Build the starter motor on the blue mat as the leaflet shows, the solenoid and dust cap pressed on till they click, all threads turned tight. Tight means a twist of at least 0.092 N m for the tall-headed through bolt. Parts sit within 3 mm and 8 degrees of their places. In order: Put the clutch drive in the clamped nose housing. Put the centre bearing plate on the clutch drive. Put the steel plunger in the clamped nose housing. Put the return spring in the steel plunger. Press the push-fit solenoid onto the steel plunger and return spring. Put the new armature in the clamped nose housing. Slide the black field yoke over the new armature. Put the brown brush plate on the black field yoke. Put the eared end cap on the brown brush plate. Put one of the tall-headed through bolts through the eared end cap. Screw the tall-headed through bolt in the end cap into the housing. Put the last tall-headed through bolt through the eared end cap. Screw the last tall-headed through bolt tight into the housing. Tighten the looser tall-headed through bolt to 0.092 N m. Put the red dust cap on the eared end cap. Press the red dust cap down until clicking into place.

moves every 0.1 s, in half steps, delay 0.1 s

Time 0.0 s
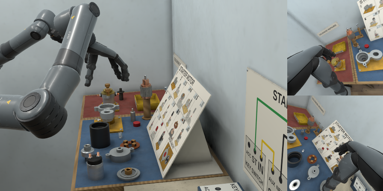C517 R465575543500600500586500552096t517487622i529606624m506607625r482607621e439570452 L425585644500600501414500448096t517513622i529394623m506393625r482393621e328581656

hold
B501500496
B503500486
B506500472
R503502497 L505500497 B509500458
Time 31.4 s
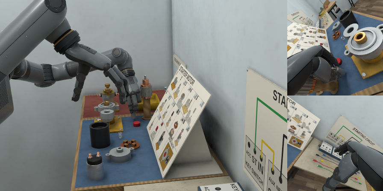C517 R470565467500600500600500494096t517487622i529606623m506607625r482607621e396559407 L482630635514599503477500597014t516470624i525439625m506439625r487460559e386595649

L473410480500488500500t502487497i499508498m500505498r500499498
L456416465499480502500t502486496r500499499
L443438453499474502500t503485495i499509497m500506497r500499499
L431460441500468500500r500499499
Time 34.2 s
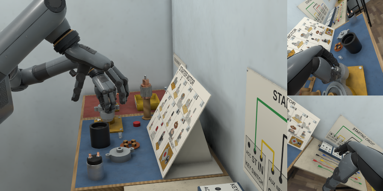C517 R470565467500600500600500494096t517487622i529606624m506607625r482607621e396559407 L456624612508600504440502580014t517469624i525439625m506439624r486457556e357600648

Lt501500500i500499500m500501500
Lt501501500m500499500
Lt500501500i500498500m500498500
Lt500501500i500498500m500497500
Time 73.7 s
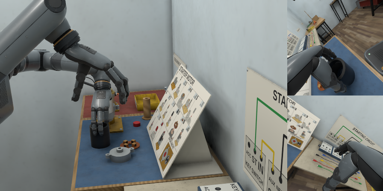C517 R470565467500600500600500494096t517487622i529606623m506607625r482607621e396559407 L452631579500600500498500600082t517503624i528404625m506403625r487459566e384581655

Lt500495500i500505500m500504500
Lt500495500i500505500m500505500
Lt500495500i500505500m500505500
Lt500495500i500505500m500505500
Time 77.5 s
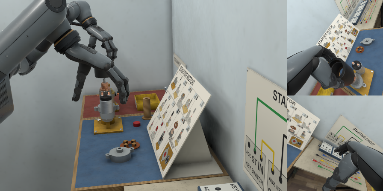C517 R470565467500600500600500494096t517487622i529606624m506607625r482607621e396559407 L454576630500600500412500548065t516493624i527412625m506411625r486457556e364583655

hold
L497490498
hold
hold
hold
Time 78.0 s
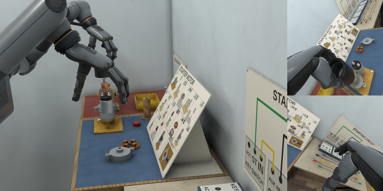C517 R470565467500600500600500494096t517487622i529606624m506607625r482607621e396559407 L454576630500600500412500548065t516493624i527412625m506411625r486457556e364583655

L499500494
L502508491502500501500
L500512493
L500510497
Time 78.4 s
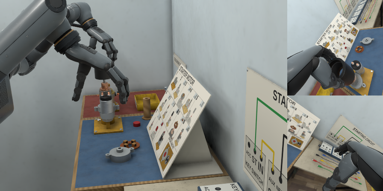C517 R470565467500600500600500494096t517487622i529606623m506607625r482607621e396559407 L455579629500600500412499548065t516493624i527412625m506411625r486457556e364583655

L498514499
L498518499
L498520499
L497520498
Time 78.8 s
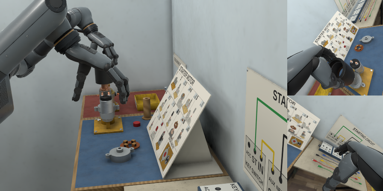C517 R470565467500600500600500494096t517487622i529606623m506607625r482607621e396559407 L455584629500600500412499548065t516493624i527412625m506411625r486457556e362586654

L497522498
L498520499t507452488
L498520499
L498522499e484508498
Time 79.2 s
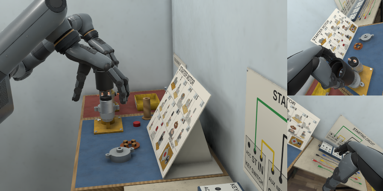C517 R470565467500600500600500494096t517487622i529606624m506607625r482607621e396559407 L455591629500600500412500548065t518494624i527412625m506412625r486457556e359589653

L498522496e487508498
L498520496e490506497
L498520499
L498522499t503452488
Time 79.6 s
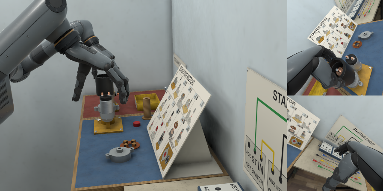C517 R470565467500600500600500494096t517487622i529606623m506607625r482607621e396559407 L455597629500600500412499548065t519494624i527412625m506412625r486457556e356591652

L498522499
L498522499
L498520496
L498520496
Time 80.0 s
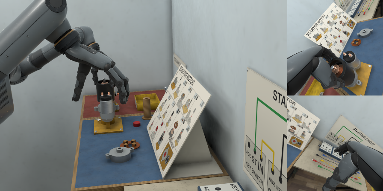C517 R470565467500600500600500494096t517487622i529606623m506607625r482607621e396559407 L455604629500600500412499548065t518494624i527412625m506412625r486457556e354593651

L498518499
L498516499
L498506499
L498496499
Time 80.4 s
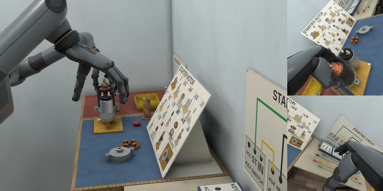C517 R470565467500600500600500494096t517487622i529606623m506607625r482607621e396559407 L455609629500600500412500548065t518494624i527412625m506412625r486457556e353594650

hold
hold
L498502499t501475497i499513499m500512498
Lt500499500i500500501m500501500
L498500499t500501500i500499500m500499500
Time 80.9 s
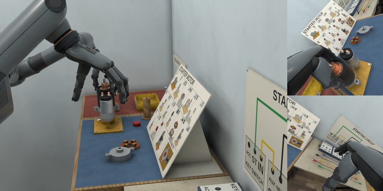C517 R470565467500600500600500494096t517487622i529606624m506607625r482607621e396559407 L455609629500600500412500548068t517495624i527410625m506410625r486457556e353595650

Lt500501500i500499500m500499500
Lt501501500i500498500m500498500
Lt501502500i500497500m500498500
Lt500509499i501492500m500491500r500502504
Lt499507500r500501505
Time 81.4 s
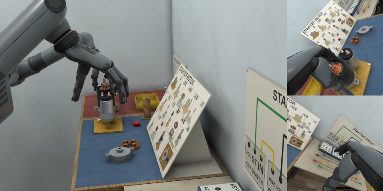C517 R470565467500600500600500494096t517487622i529606624m506607625r482607621e396559407 L455609629500600500412500548076t518499624i528406625m506407625r486457557e353595650

Lt499504500i500497500m500495500r500501505
Lt500499500i500502500m500501500r500501506
Lt500498500m500504500r500501505
Lr500501504
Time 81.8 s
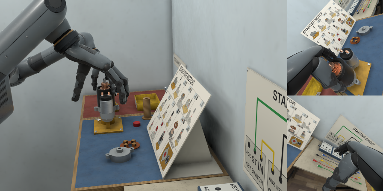C517 R470565467500600500600500494096t517487622i529606623m506607625r482607621e396559407 L455609629500600500412500548082t517502623i528404625m506403625r487459564e353595650

Lr500501503
hold
L500488500r500500501
L500470500
L500452500
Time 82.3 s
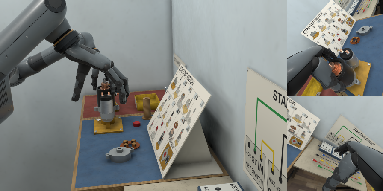C517 R470565467500600500600500494096t517487622i529606624m506607625r482607621e396559407 L455607629500600500412500548081t517502623i528405625m506405625r487460567e354594650

L500438500
L500440500
L498454499
L498472499
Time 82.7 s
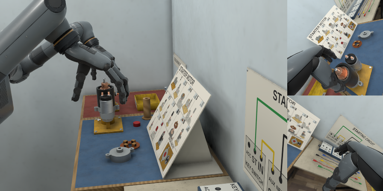C517 R470565467500600500600500494096t517487622i529606623m506607625r482607621e396559407 L455595629500600500412500548081t517502623i528405625m506405625r487460567e358590653

L499488502
hold
hold
hold
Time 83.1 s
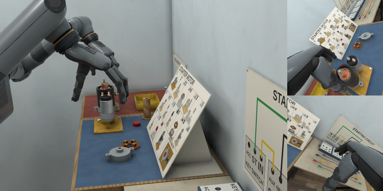C517 R470565467500600500600500494096t517487622i529606624m506607625r482607621e396559407 L455592629500600500412500548081t517502623i528405625m506405625r487460567e359590653

hold
hold
L503502500
hold
L500500500
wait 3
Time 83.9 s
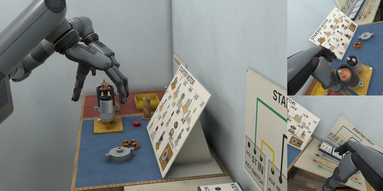C517 R470565467500600500600500494096t517487622i529606624m506607625r482607621e396559407 L455592629500600500412500548081t517502623i528405625m506405625r487460567e359590653

Lt500501500i500499500m500506499
Lt500504500i501495500m500523492
Lt500508499i501492499m500544473
Lt500509499i501492499m500542458
Lm500526461
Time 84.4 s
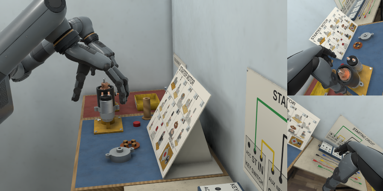C517 R470565467500600500600500494096t517487622i529606624m506607625r482607621e396559407 L455592629500600500412500548071t517511622i529396624m506452591r487460567e359590653

Lt500503499m500509477
Lm500502491
Lm500501496
L501498498t500494502i500502501
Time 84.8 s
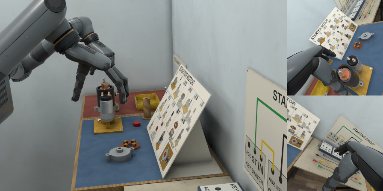C517 R470565467500600500600500494096t517487622i529606624m506607625r482607621e396559407 L455592629500600500412500548071t517513622i529395624m506456576r487460567e359590653

L506482489t500488502i499508501
L511472476t500486501i499511501e517472510
L523494450t500489500i499512500
L534526428t500491500i499511500
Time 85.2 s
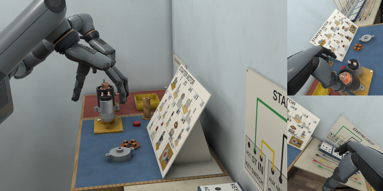C517 R470565467500600500600500494096t517487622i529606624m506607625r482607621e396559407 L458590623500600500412499548050t517498624i528406625m506456575r487460567e362585655

L541542418500502500500t500496500i500505500
L539546417t501479499i499519499m500500498r500500498
R500500500 L540546415t500497500i500504500m500499500r500501500
L540544415t500486499i499514499m500500499r500500499
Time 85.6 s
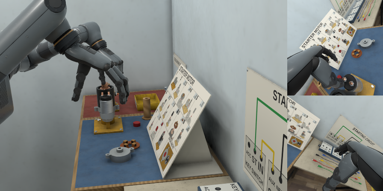C517 R470565467500600500600500494096t517487622i529606623m506607625r482607621e396559407 L466600605499600501413499549029t518484624i526422625m506456574r487460566e370577656

L539544414500502497500t499507500i500494500m500500501r500500501
L538544416
L535542426e562462494
Re498500499 L531540435t500504500e563524489
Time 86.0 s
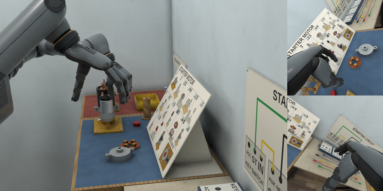C517 R470565467500600500600500494096t517487622i529606623m506607625r482607621e396559407 L474609588499600501413498550037t517490624i527417625m506456575r487460567e383564656

L531546435497502498500e564568485
L529562437
L526576442
L518584456
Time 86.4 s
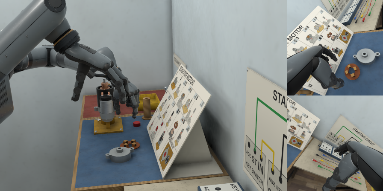C517 R470565467500600500600500494096t517487622i529606623m506607625r482607621e396559407 L480622575499600500414500550039t517491624i527416625m506456575r487460567e396581651

L509580474
L503564490
L500542497
L500518500
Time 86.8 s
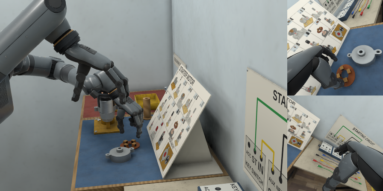C517 R470565467500600500600500494096t517487622i529606624m506607625r482607621e396559407 L482636571500600499414500550039t517491624i527416625m506456575r487460567e398590648

L500504500
hold
hold
L495514504500502500500
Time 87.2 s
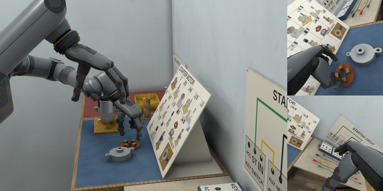C517 R470565467500600500600500494096t517487622i529606623m506607625r482607621e396559407 L482637571500600499414500550039t517491624i527416625m506456575r487460567e398590648

L492530507
L494534505
L497530500
L500518500
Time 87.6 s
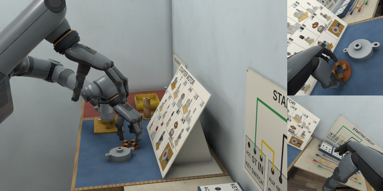C517 R470565467500600500600500494096t517487622i529606624m506607625r482607621e396559407 L481643572500600499414500551039t517491624i527416625m506456575r487460567e396592648

hold
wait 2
Lt500495500i499505500
L500500500
L500502500i499505500
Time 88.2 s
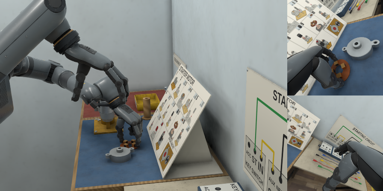C517 R470565467500600500600500494096t517487622i529606623m506607625r482607621e396559407 L481644572500600499414500551034t517488624i527419625m506456575r487460567e396593648

Lt500497500i500500501
Lt500501500i500502500
Lt501496500i500506500m500500499r500500498
Lt501492499i499511498m500500497r500500497
Lt501489499i499511499
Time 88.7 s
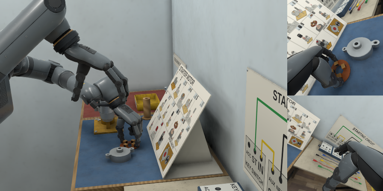C517 R470565467500600500600500494096t517487622i529606624m506607625r482607621e396559407 L481644572500600499414501551032t517487624i526421625m506456574r487460565e395593648

Lt501487498i499512498m500500497r500500497
Lm500500497r500500497
Li499512498m500500497
Lt502487499m500500497r500500497
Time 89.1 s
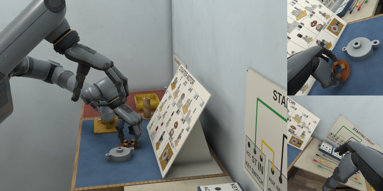C517 R470565467500600500600500494096t517487622i529606623m506607625r482607621e396559407 L481644572500600499414501551031t516487623i526422625m506456569r487460561e395593648

hold
Lm500500497r500500497
hold
hold
Lm500500497r500499499
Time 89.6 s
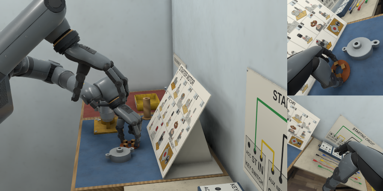C517 R470565467500600500600500494096t517487622i529606624m506607625r482607621e396559407 L481644572500600499414501551031t516487623i526422625m506456566r487460558e395593648

hold
hold
Lm500499499r500499499
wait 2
L500474500
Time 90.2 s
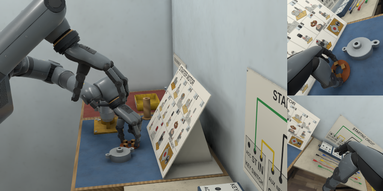C517 R470565467500600500600500494096t517487622i529606623m506607625r482607621e396559407 L481644572500600499414501551032t516487623i526422625m506455563r487458557e395593648

L499442502502502501500
L497416508501508498500
L494402515500512500500
L487398528500520500500
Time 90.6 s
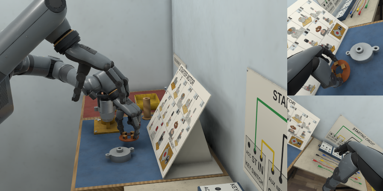C517 R470565467500600500600500494096t517487622i529606624m506607625r482607621e396559407 L480628574500600500417500555031t516487624i526422625m506455563r487458557e396582651

L482400541500532500500
L477410555500542500500
L472416564500550500500
L467430571499556502500
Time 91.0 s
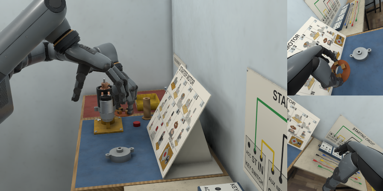C517 R470565467500600500600500494096t517487622i529606623m506607625r482607621e396559407 L476610583501600501433500574031t516487624i526422625m506455563r487458557e387562655

L467442575499560502500
L465452577499562502500
L465462577499562502500
L466466579500560500500
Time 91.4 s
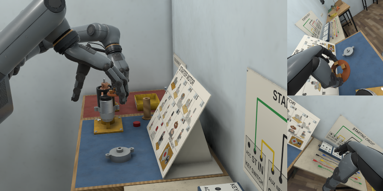C517 R470565467500600500600500494096t517487622i529606623m506607625r482607621e396559407 L469598599501600500472500596031t516487624i526422625m506455563r487458557e384564656

L467466578500560500500t504487499r500499500
L466466577502562501500
L467468578502560501500
L468472576500558503500e518478496
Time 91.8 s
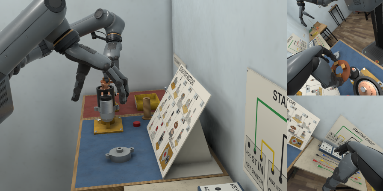C517 R470565467500600500600500494096t517487622i529606623m506607625r482607621e396559407 L461590616502600500517500599032t517487624i526422625m506455563r486457557e387566655

L470478570500554503500t501488499e508450496
L479500549502538501500e500454497
L487520528502522501500e494472498
L493520512e496486499
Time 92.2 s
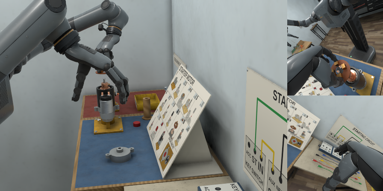C517 R470565467500600500600500494096t517487622i529606624m506607625r482607621e396559407 L456589629500600499550501586032t517487624i526422625m506455563r486457557e387558655

hold
hold
hold
L503508500503500502500
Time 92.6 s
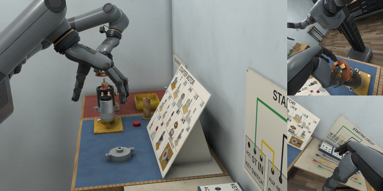C517 R470565467500600500600500494096t517487622i529606623m506607625r482607621e396559407 L455589629500600500551500586032t517487624i526422625m506455563r486457557e386557655

L506518499504500505500
L506520499e513510500
L503518500e503494500
L500520500e498482499
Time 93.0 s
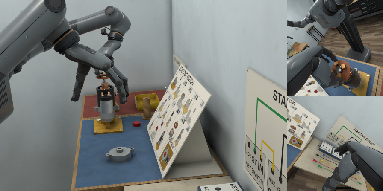C517 R470565467500600500600500494096t517487622i529606623m506607625r482607621e396559407 L457594629497600501551500586032t517487624i526422625m506455563r486457557e388558655

L498524499e493490500
L498528499500500500500e494502501
L500530500e502506501
L502530501
